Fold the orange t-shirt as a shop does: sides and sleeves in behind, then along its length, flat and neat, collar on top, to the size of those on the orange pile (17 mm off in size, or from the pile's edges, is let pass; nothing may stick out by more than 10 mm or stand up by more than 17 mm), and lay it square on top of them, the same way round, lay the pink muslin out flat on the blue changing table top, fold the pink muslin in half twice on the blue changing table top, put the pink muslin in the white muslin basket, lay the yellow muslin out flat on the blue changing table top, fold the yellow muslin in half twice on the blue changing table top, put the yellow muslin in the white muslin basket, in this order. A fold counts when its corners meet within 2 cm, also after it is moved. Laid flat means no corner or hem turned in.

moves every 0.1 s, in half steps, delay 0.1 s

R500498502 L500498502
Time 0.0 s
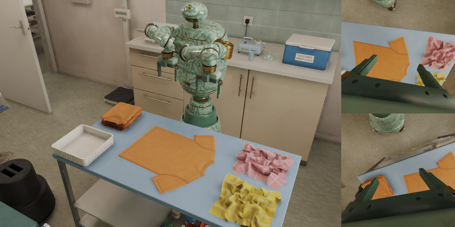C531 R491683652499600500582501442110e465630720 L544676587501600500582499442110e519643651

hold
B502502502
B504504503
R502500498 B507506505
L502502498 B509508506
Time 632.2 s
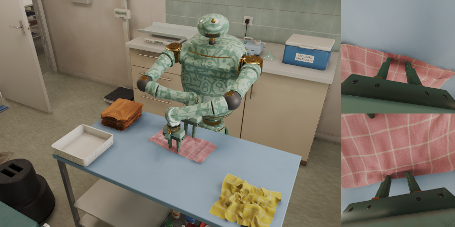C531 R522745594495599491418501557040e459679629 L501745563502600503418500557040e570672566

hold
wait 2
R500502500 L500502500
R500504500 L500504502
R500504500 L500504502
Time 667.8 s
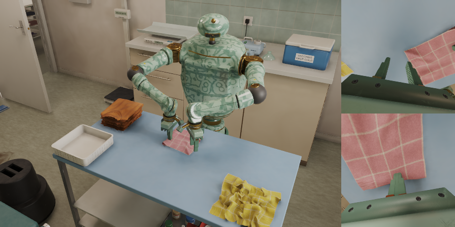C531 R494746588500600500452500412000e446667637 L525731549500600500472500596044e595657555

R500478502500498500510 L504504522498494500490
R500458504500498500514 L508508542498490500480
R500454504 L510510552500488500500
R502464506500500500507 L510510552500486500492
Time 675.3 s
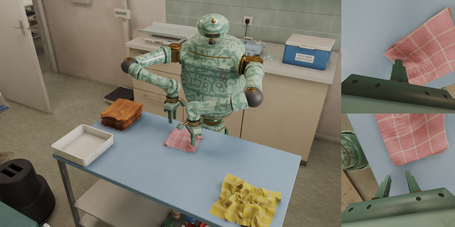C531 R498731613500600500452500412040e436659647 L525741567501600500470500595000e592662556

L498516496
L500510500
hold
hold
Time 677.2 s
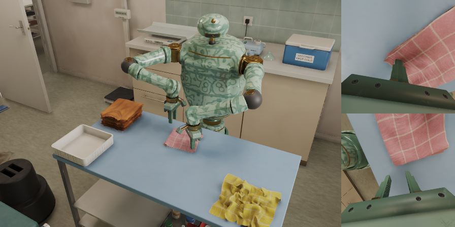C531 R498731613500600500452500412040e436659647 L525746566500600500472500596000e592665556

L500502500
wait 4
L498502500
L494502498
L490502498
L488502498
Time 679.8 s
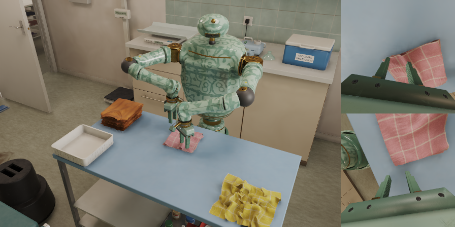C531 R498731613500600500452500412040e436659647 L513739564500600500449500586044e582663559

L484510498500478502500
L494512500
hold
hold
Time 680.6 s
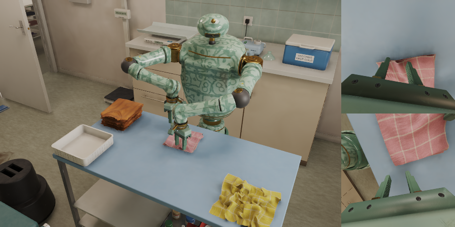C531 R498731613500600500452500412040e436659647 L508741563500600500432500574054e578666560

L496512498502474502500
L498516500502482502500
L500514500
L500508502
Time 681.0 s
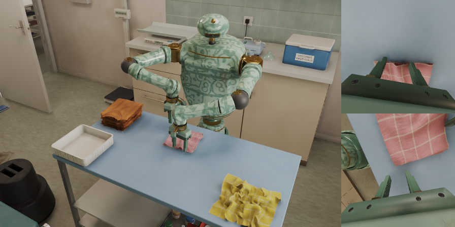C531 R498731613500600500452500412040e436659647 L507743562499600500420499560060e578669561

L500506502
hold
hold
hold
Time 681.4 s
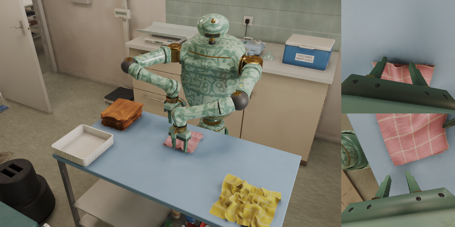C531 R498731613500600500452500412040e436659647 L507745562499600500419499559060e577670561

hold
L500502500
L500504500
L502506502
L502504502
L500504500
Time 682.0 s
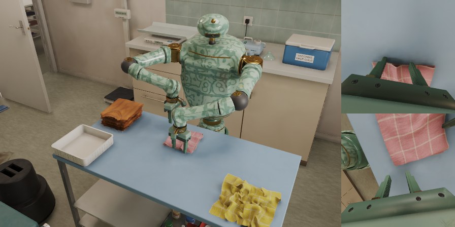C531 R498731613500600500452500412040e436659647 L507746563499600500420499559060e577670561

L500506500
hold
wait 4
L502504500500500500504
L502504502
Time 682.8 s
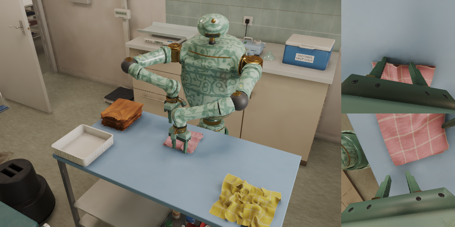C531 R498731613500600500452500412040e436659647 L507746562499600500420499559060e577670561

L502504502498500500505
hold
L502504502500500500504
hold
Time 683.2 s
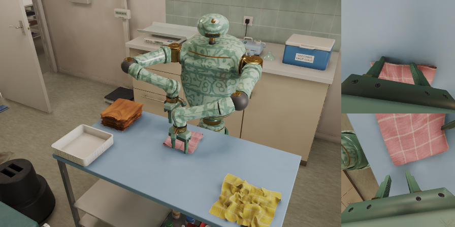C531 R498731613500600500452500412040e436659647 L507746563499600500420499559069e577670561

L502506502500500500505
hold
L502504502
hold
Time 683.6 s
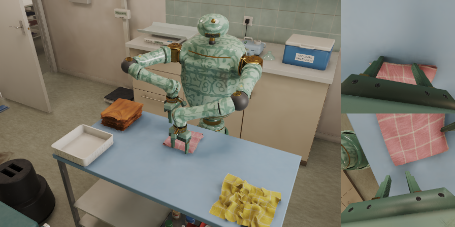C531 R498731613500600500452500412040e436659647 L507746563499600500420499559077e577670561

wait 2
R526496492 L502492502500500498497
R550492482 L502480502500500498494
R562492476 L504474500500498498500
R562494476 L510476498500496498495
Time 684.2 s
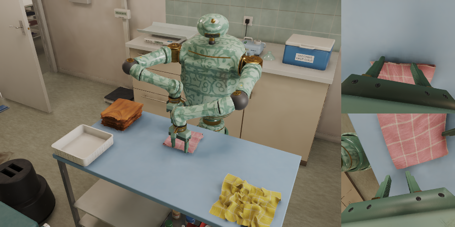C531 R503731611500600500452500412040e440659642 L508744563500600500420500559071e577669561

R560498476 L516478496500494500500
R558498476 L524482492500492500493
R562500474 L530488490500492500500
R562502474 L532492490500494500493
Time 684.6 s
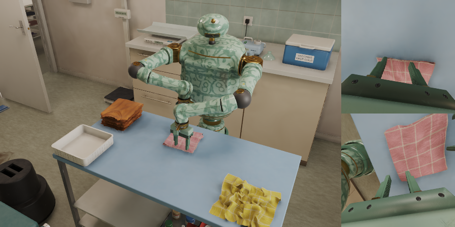C531 R516730605500600500452500412040e450660632 L511740562500600500417500556059e581666559

R562506474 L532496490500494500500
R562508474 L534500490500492500493
R558512474 L532504492500492500500
R552518476 L528506492500492500497
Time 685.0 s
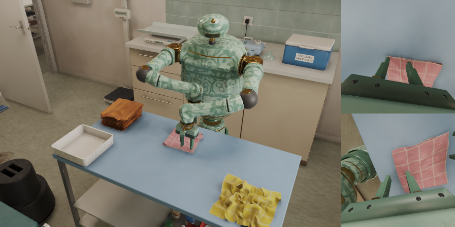C531 R530732599500600500452500412040e465663622 L519739559500600500414500551045e589666557

R540530480 L518510496
R530540486 L508516498500496498500
R516528494
L500504502
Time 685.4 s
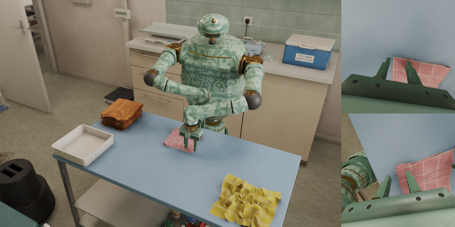C531 R538737595500600500452500412040e471667619 L522741558500600500412500548042e591667556

R500500500
hold
L500500500502500502500
L500504502504502506500
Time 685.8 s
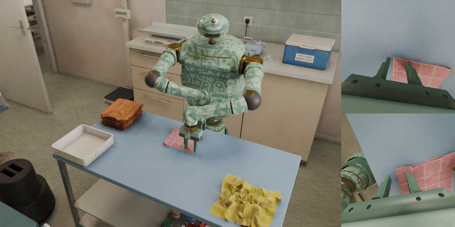C531 R539739595500600500452500412040e472668619 L522742558501600500412501547042e591667556

L498508504504502508500
L498510504504500506500
L500510502502500504500
L500510502
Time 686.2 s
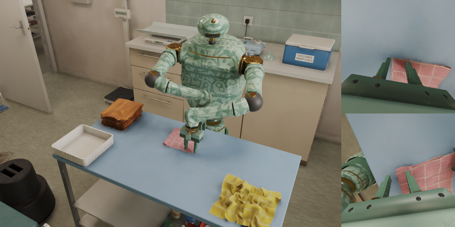C531 R539739595500600500452500412040e472668619 L521743559496600503412496548042e593669556

hold
L500502500
hold
hold
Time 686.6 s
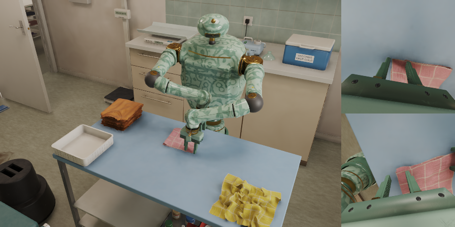C531 R539739595500600500452500412040e472668619 L521745559496600503413495548042e593670556

hold
L500500502
L500502502
L500506502
L500506500
L500506500
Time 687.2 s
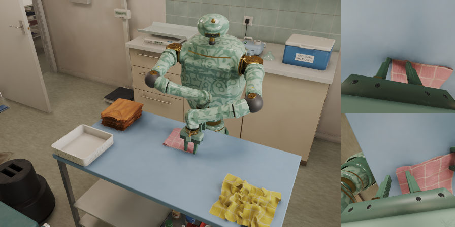C531 R539739595500600500452500412040e472668619 L521746559496600503413495548042e593671557

L500506502
L500508502
hold
L502506502
hold
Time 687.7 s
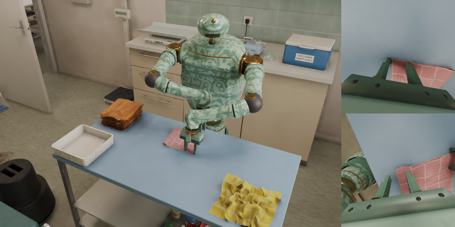C531 R539739595500600500452500412040e472668619 L521746559495600502413495548042e593671557

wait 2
L500506502500498500495
L498506504
L496506504502498500494
L496506504
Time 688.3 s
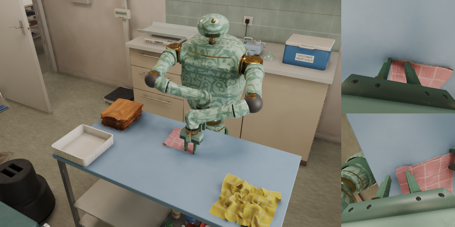C531 R539739595500600500452500412040e472668619 L521746559495600502412495548037e593671557

L496506504500500502494
L494506504500500502500
L496506504502500502495
L496506504
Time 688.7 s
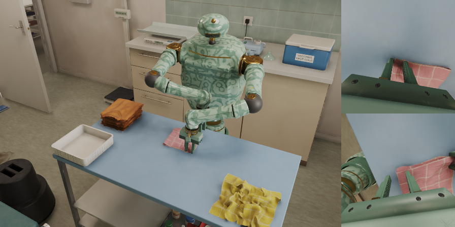C531 R539739595500600500452500412040e472668619 L520746559494600503412493547027e593671557

L496506504502500502500
hold
hold
L500504502
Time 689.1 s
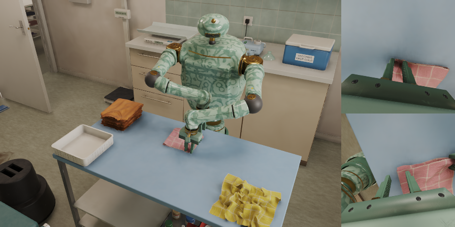C531 R539739595500600500452500412040e472668619 L519746560493600504412492547022e593672557

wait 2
L498506502500500502495
L496506504500502502500
L496504504500502504493
L494504504502502506500
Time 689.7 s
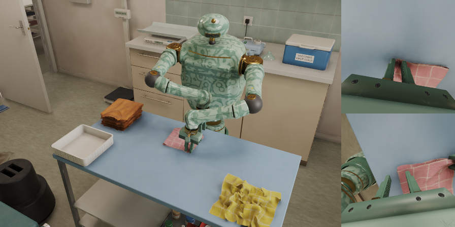C531 R539739595500600500452500412040e472668619 L519746560491600504413490548012e593672557

L496506504504500506500
hold
L500500500500500500500
hold
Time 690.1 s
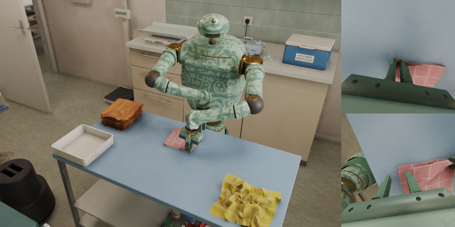C531 R539739595500600500452500412040e472668619 L519746560489599506413488548011e594673557

hold
L500500502
hold
L500500500498500498511
L504498498496500496500
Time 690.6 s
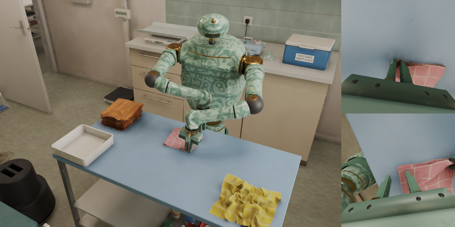C531 R539739595500600500452500412040e472668619 L518746560489599506413488548014e594673557

L510498496496500492518
L514494494496500492500
L516488492496500492506
L512478494496500492500
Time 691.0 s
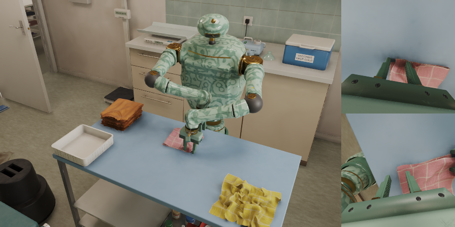C531 R539739595500600500452500412040e472668619 L520745559494600503412494548047e593671557

L506470496496500492500
L502470498496500492500
L500476500
L500486500498500498500
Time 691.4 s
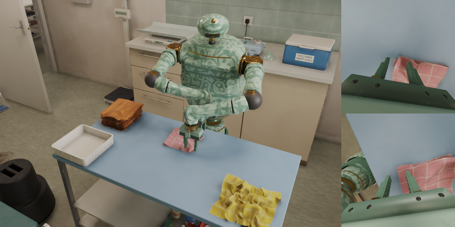C531 R539739595500600500452500412040e472668619 L522739558500600500412500548046e592666556

hold
hold
R498496502 L500498504500500500487
R482484510 L500496510
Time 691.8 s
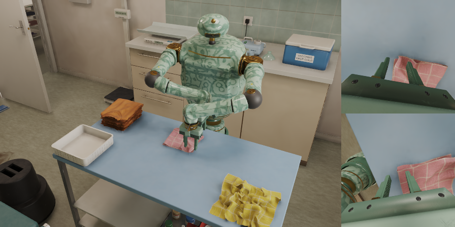C531 R538739595500600500452500412040e472668619 L522738558500600499412501548033e591665556

R466474518 L502494518502500500489
R458472522 L502494524
R456478522 L502496524500500500492
R454488524 L502500524
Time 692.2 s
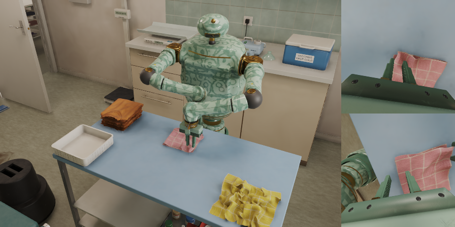C531 R530734599500600500452500412040e463664623 L522737562500600500412500548014e592665556

R454494524 L502502526500500500494
R452498524 L500504528
R452498526 L500506526500500500494
R452498526 L502508522
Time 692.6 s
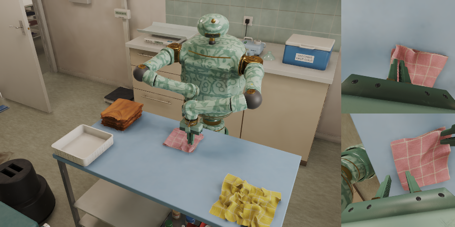C531 R520733604500600500452500412040e453662629 L522738568500600500412500548000e591665556

R452498526 L502508516
R452498526 L502512512
R450498526 L502516508
R448498528 L502522506
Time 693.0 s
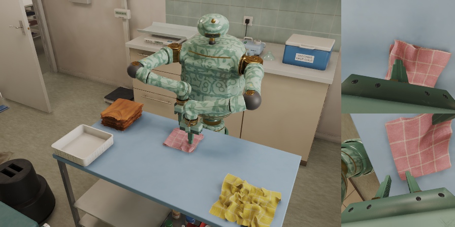C531 R509732609500600500452500412040e444660637 L522741570500600500412500548000e591667556

R452498526 L502522504
R470500518 L500514502
R490500506
L502500500
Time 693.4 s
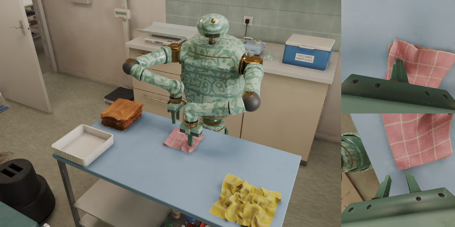C531 R503732613500600500452500412040e439659643 L522744571500600500412500548000e590669557

L502500500
hold
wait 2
L500502502
hold
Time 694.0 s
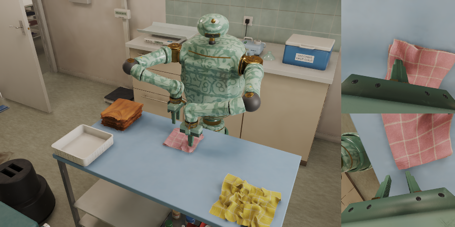C531 R503732613500600500452500412040e439659643 L522744571500600500412500548000e590669557

L500502500
hold
L502502500
hold
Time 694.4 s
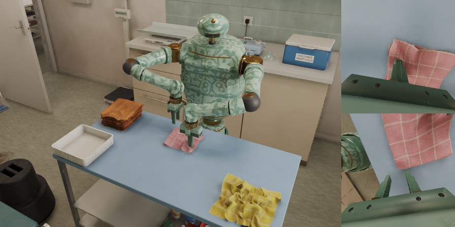C531 R503732613500600500452500412040e439659643 L522745571500600500412500548000e590670557

hold
L500502500
hold
L500502502
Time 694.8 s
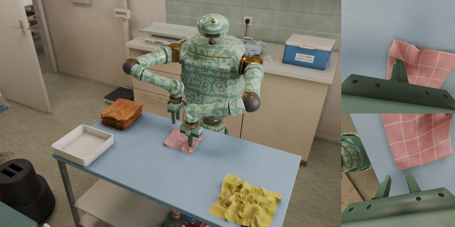C531 R503732613500600500452500412040e439659643 L523746571500600500412500548000e590670557

hold
hold
L500502500
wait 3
L502500502
L504500506
L504502508
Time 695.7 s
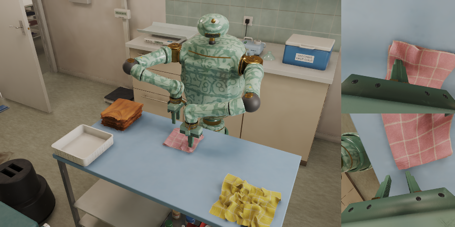C531 R503732613500600500452500412040e439659643 L523746571500600500412500548000e590670557

L506502510
L508500512
L510500514
L510502514
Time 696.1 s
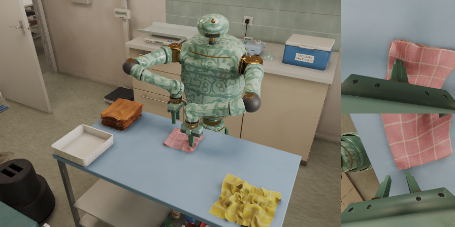C531 R503732613500600500452500412040e439659643 L524746572500600500412500548000e591670557

L508502514
L508500514
L508500514
L508502510
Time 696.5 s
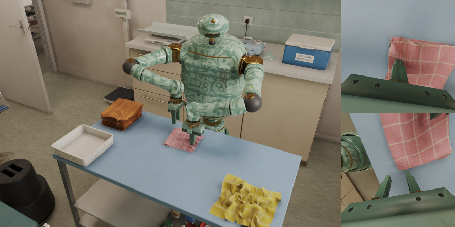C531 R503732613500600500452500412040e439659643 L525746575500600500412500548000e592670557

L508502510
hold
hold
L502500502
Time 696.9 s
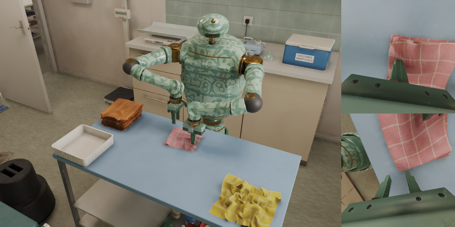C531 R503732613500600500452500412040e439659643 L526746577500600500412500548000e593671557

hold
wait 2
L500486502
L500474500502502500500
L496462492502516500500
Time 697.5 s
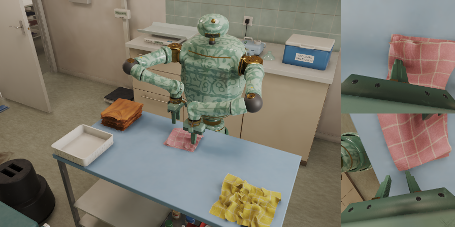C531 R503732613500600500452500412040e439659643 L527745577500600500412500548000e593670556

L488458484500530500500
L472464472500536500500
L460480466500536500500
L458492466500534500500
